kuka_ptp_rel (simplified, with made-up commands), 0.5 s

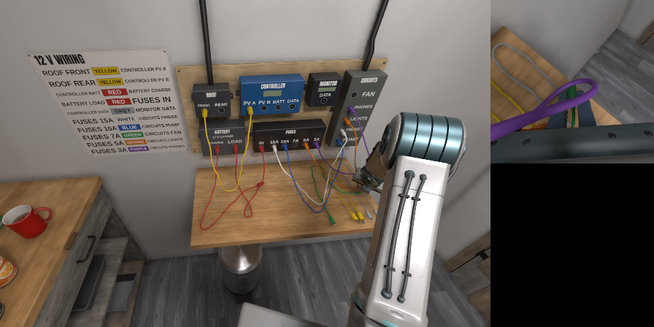R joints 5 46 -8 99 -58 3 72, 697 -153 903, 52 -23 -82, -41 -91 -1, 13. Torso joints 560. Base. Head 15 43. Camera 4 171 1577, 71 18 -68, 25 -97 0

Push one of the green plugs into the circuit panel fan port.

PTP_REL {A1 9.83, A2 -5.55, A3 13.53, A4 0.93, A5 -2.12, A6 6.45, A7 -6.78}
GRIP(6.5)
